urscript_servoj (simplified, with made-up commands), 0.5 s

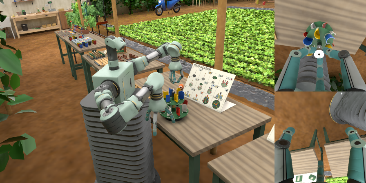R joints 101 62 -76 126 -121 134 107, 368 -291 277, 1 0 -100, -1 100 0, 142, tips 0 -82 147, 71 41 147, -71 41 147. L joints 105 56 -79 126 -116 130 20, 369 253 287, 1 0 -100, 99 -11 1, 22, tips 0 17 146, 18 -11 146, -17 -11 146. Torso joints 320. Base. Camera 630 -1276 942, -31 85 -42, 95 30 -9
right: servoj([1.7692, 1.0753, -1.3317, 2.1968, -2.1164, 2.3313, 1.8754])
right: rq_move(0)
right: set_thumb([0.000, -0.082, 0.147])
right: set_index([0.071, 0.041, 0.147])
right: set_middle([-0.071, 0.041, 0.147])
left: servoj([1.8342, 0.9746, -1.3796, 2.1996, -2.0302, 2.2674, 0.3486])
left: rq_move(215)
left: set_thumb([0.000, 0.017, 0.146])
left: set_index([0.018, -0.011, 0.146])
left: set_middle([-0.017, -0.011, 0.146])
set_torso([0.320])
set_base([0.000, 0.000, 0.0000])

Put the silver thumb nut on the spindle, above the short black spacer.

left: servoj([1.8071, 0.9405, -1.3265, 2.2567, -2.0088, 2.2769, 0.5384])
left: rq_move(241)
left: set_thumb([0.000, 0.003, 0.139])
left: set_index([-0.003, 0.000, 0.134])
left: set_middle([0.004, -0.001, 0.135])
set_base([0.000, 0.000, 0.0002])
